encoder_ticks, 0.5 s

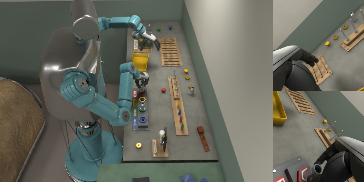R joints 43 -1 -70 109 6 -94 51, 372 112 78, -1 3 -100, 90 44 1, 12, tips 15 26 125, 15 62 126, 7 45 63. L joints 3 67 9 128 54 -76 33, 429 380 168, 0 0 -100, -100 0 0, 96, tips 15 12 123, 21 -106 124, 4 -106 125. Torso joints 304. Base. Camera 338 -998 1139, 0 71 -71, 100 -1 -1
2532,2035,1256,3284,2121,973,2628,12,15,26,125,15,62,126,7,45,63,2085,2806,2152,3510,2664,1180,2418,96,15,12,123,21,-106,124,4,-106,125,304,0,0,2048

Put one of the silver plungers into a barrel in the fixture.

2709,2038,1272,3279,2288,950,2661,15,15,26,124,15,68,126,7,43,69,2086,2806,2151,3510,2663,1179,2418,96,15,12,123,21,-106,124,4,-106,125,304,0,0,2048
